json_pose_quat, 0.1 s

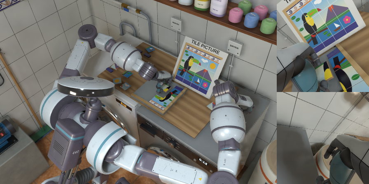R 704 -503 149, 1 -1 -100, 76 -65 1, 37, tips 23 18 142, 23 97 143, 9 54 93. L 676 -22 55, 1 -1 -100, -100 -2 -1, 30, tips 25 -25 133, 24 -94 136, 9 -56 79. Base. Camera -248 -791 1314, 46 51 -73, 68 -73 -8
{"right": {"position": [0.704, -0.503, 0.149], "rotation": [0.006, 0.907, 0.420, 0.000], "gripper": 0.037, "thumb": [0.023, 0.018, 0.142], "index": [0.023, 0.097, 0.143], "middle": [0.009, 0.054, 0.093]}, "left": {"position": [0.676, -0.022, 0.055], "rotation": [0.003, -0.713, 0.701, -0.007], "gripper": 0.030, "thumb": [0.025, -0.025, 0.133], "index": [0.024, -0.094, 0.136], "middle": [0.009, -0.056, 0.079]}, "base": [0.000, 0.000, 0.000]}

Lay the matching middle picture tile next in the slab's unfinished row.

{"right": {"position": [0.704, -0.502, 0.149], "middle": [0.009, 0.054, 0.092]}, "left": {"position": [0.674, -0.024, 0.054], "rotation": [0.003, -0.717, 0.697, -0.002], "gripper": 0.015, "thumb": [0.025, -0.032, 0.131], "index": [0.025, -0.085, 0.133]}}
